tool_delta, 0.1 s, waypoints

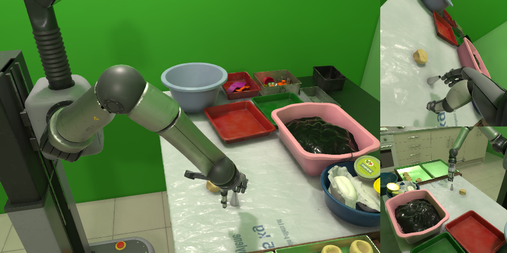R 86 662 659, 0 100 0, 52 0 86, 57, tips 13 4 105, 18 74 105, 3 74 105, -11 75 102. Camera 739, -2 54 84, 100 4 0

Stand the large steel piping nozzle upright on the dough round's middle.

R503517501500500501490t500505500i500494500m500495500r500495500
